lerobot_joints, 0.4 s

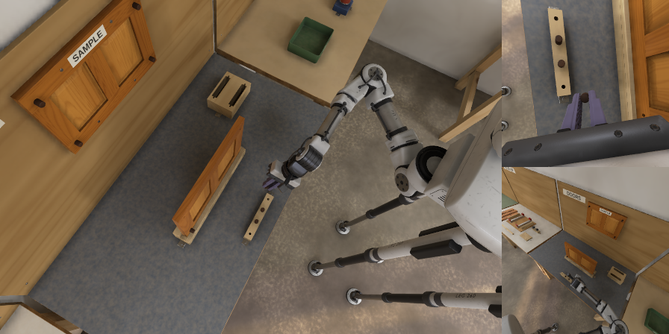R joints 36 98 -91 133 75 -65 -9, 609 259 101, 28 37 -89, 87 28 40, 13. Torso joints 654. Base. Camera 518 635 1143, 16 -35 -92, -78 -62 9
{"j1.pos": 36.2, "j2.pos": 97.9, "j3.pos": -90.8, "j4.pos": 132.5, "j5.pos": 74.7, "j6.pos": -64.9, "j7.pos": -9.4, "grip.pos": 12, "t1.pos": 654.0, "forward.pos": 0.0, "left.pos": 0.0, "turn_left.pos": 0.0}

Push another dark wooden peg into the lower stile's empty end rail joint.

{"j1.pos": 38.4, "j2.pos": 101.1, "j3.pos": -93.8, "j4.pos": 135.3, "j5.pos": 62.6, "j6.pos": -62.3, "j7.pos": -16.7, "grip.pos": 0, "t1.pos": 651.9, "forward.pos": 0.1, "left.pos": 0.0, "turn_left.pos": 0.0}
